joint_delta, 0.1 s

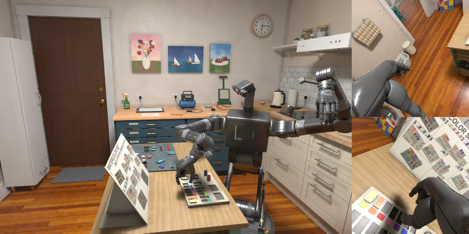R joints 98 28 -78 74 47 -100 91, 669 -232 76, 2 1 -100, 62 -79 1, 29, tips 15 17 124, 15 77 125, 6 44 74, -10 41 64, -22 40 58. L joints 139 61 -65 96 93 -115 36, 413 343 398, 0 0 -100, -100 0 0, 96, tips 15 12 123, 21 -106 124, 4 -106 125, -13 -107 122, -28 -104 102. Torso joints 166. Base. Camera 1556 90 632, -90 -38 -23, -39 92 0

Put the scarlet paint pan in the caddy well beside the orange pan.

R488628512642525512463499t500500500i500500500m500500499r500500501l501500502 L498502499501499502499500 B500500500
